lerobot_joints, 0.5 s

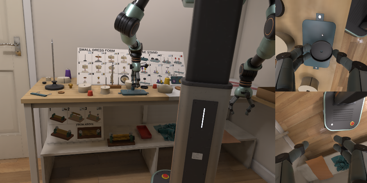R joints -43 2 98 2 -54 -90, 111 -246 767, 0 0 -100, 0 100 0, 59, tips 0 -39 145, 12 38 146, -12 38 146. L joints -25 27 98 27 -67 28, 283 370 833, 8 -3 -100, -91 -42 -6, 51, tips 0 36 146, 12 -31 147, -12 -32 147. Torso joints 914. Base. Camera -1032 174 1151, 95 13 -27, 15 -99 6
{"right_j1.pos": -43.2, "right_j2.pos": 1.6, "right_j3.pos": 97.5, "right_j4.pos": 1.6, "right_j5.pos": -54.5, "right_j6.pos": -89.8, "right_grip.pos": 47, "right_thumb_x.pos": 0.0, "right_thumb_y.pos": -38.9, "right_thumb_z.pos": 145.4, "right_index_x.pos": 11.5, "right_index_y.pos": 37.6, "right_index_z.pos": 146.4, "right_middle_x.pos": -11.5, "right_middle_y.pos": 37.6, "right_middle_z.pos": 146.4, "left_j1.pos": -25.4, "left_j2.pos": 26.8, "left_j3.pos": 97.7, "left_j4.pos": 27.0, "left_j5.pos": -67.0, "left_j6.pos": 27.6, "left_grip.pos": 40, "left_thumb_x.pos": 0.0, "left_thumb_y.pos": 36.2, "left_thumb_z.pos": 145.5, "left_index_x.pos": 11.5, "left_index_y.pos": -31.0, "left_index_z.pos": 146.7, "left_middle_x.pos": -11.5, "left_middle_y.pos": -32.3, "left_middle_z.pos": 146.6, "t1.pos": 914.1, "forward.pos": 0.0, "left.pos": 0.0, "turn_left.pos": 0.0}

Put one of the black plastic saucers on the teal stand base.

{"right_j1.pos": -43.2, "right_j2.pos": 1.6, "right_j3.pos": 97.5, "right_j4.pos": 1.5, "right_j5.pos": -54.4, "right_j6.pos": -89.8, "right_grip.pos": 47, "right_thumb_x.pos": 0.0, "right_thumb_y.pos": -39.2, "right_thumb_z.pos": 145.5, "right_index_x.pos": 11.5, "right_index_y.pos": 37.9, "right_index_z.pos": 146.4, "right_middle_x.pos": -11.5, "right_middle_y.pos": 37.9, "right_middle_z.pos": 146.4, "left_j1.pos": -25.2, "left_j2.pos": 33.9, "left_j3.pos": 92.0, "left_j4.pos": 35.2, "left_j5.pos": -66.0, "left_j6.pos": 21.7, "left_grip.pos": 28, "left_thumb_x.pos": 0.0, "left_thumb_y.pos": 28.8, "left_thumb_z.pos": 144.6, "left_index_x.pos": 11.5, "left_index_y.pos": -25.0, "left_index_z.pos": 145.7, "left_middle_x.pos": -11.5, "left_middle_y.pos": -25.9, "left_middle_z.pos": 145.7, "t1.pos": 914.2, "forward.pos": -0.1, "left.pos": 0.0, "turn_left.pos": 0.0}
